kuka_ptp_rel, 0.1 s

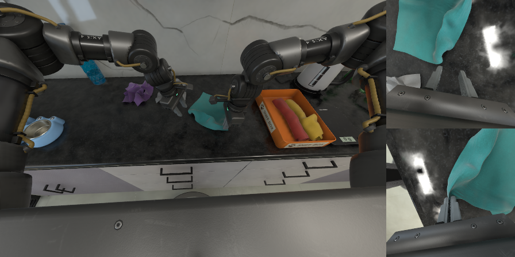R joints 105 28 -108 123 -69 5 95, 438 -164 58, 0 8 -100, 100 -1 0, 3. L joints 103 15 -107 100 -56 8 57, 529 27 73, 7 -31 -95, -86 47 -21, 40. Torso joints 686. Base. Head -3 56. Camera 121 -4 520, 56 -3 -83, -5 -100 0

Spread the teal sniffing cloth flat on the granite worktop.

R: PTP_REL {A1 0.52, A2 1.33, A3 0.41, A4 1.08, A5 0.09, A6 0.41, A7 0.58}
R: GRIP(5.6)
L: PTP_REL {A1 -0.02, A2 0.04, A3 -0.01, A4 -0.03, A5 0.02, A6 0.02, A7 -0.06}
